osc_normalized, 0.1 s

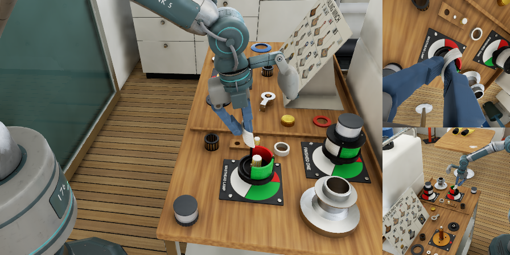R 671 -100 157, 18 -3 -98, 96 -20 18, 7. Camera 473 -624 634, 10 76 -64, 98 -19 -7

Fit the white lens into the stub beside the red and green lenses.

[-0.020, -0.031, -0.031, 0.013, 0.068, -0.058, 1.00]
